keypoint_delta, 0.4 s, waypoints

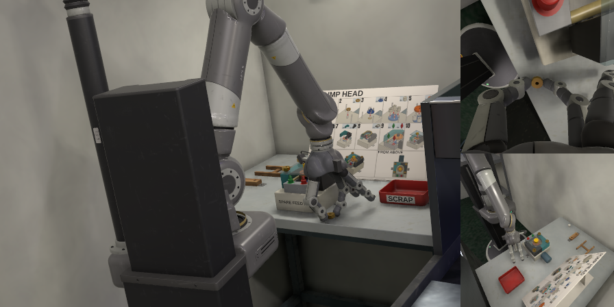R 178 574 1518, 0 100 0, 86 0 50, 22, tips 0 -24 175, 30 121 160, 0 21 178, -30 121 160. Camera 597, -4 24 97, 99 16 0

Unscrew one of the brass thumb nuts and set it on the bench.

R500501500484500491515500509t500491501i500503497m500509501r500503497
